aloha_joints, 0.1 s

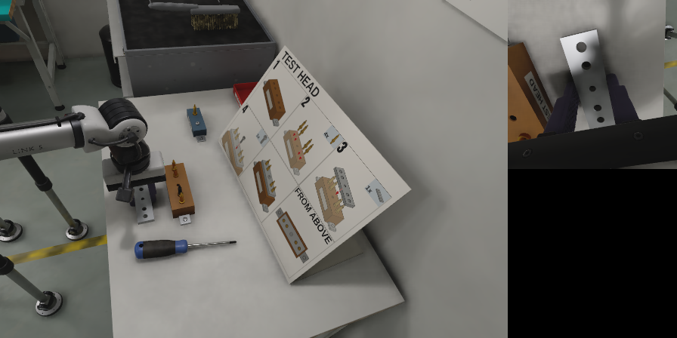R joints 86 101 -98 121 95 -78 -73, 612 -187 14, 1 -1 -100, -96 -28 0, 34. Torso joints 616. Camera 764 -583 617, 13 63 -77, 99 -5 13
[1.505, 1.761, -1.707, 2.118, 1.654, -1.357, -1.266, 0.30, 0.616]

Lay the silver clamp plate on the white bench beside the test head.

[1.505, 1.759, -1.709, 2.117, 1.652, -1.356, -1.265, 0.40, 0.616]
